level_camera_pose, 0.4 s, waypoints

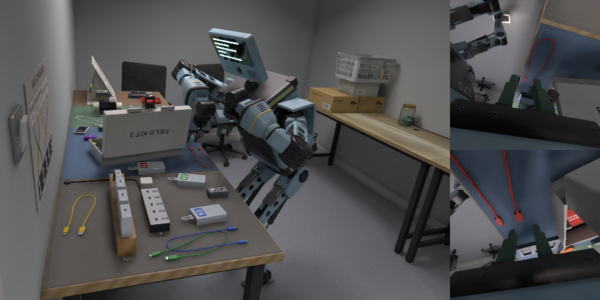R -106 570 1609, -28 86 43, -91 -9 -40, 30. L 36 473 1448, -18 87 47, -94 0 -35, 30. Base. Camera 630, 3 35 93, 100 -9 0
R474642652472586543409491460030 L509618612482587547406500465030 B500500500

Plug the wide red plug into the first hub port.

R474654654476586544408493462030
